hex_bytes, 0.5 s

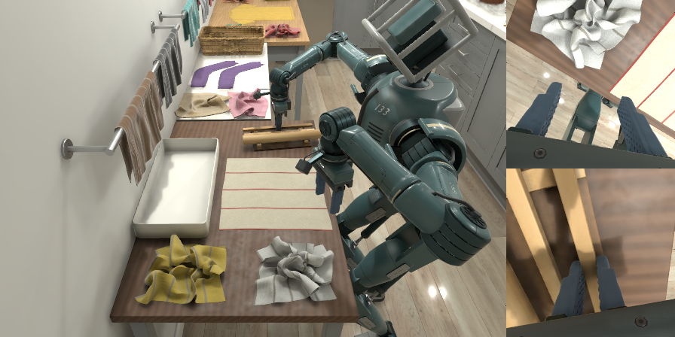R 88 790 1314, 0 100 0, -11 0 99, 15. L 169 617 685, 0 100 0, -34 0 94, 63. Base. Camera 819, -1 61 80, 100 2 0

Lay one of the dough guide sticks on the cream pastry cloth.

8197994FD7FF8048B2E9B8008008008008008006E0800800800
